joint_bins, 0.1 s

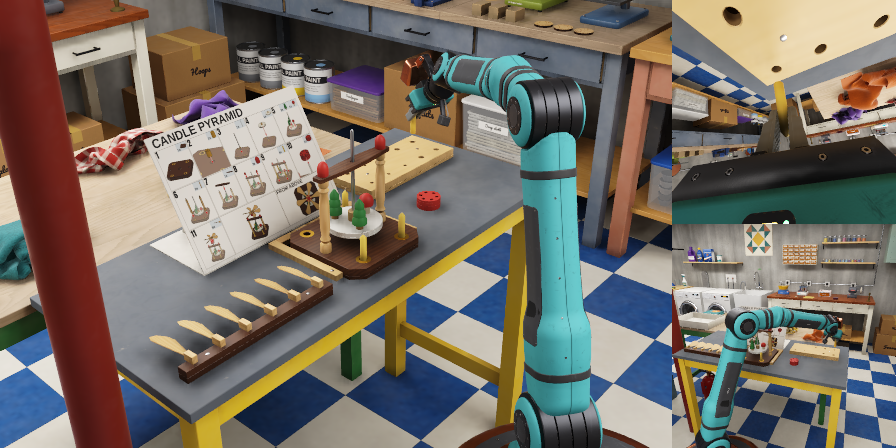R joints 37 14 91 27 35 -39, 800 -483 103, 68 -18 -71, 26 97 0, 12. Base. Camera -463 1129 904, 61 -63 -48, -73 -68 -3

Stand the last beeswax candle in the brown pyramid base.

126 125 128 121 127 138 0 128 128 128
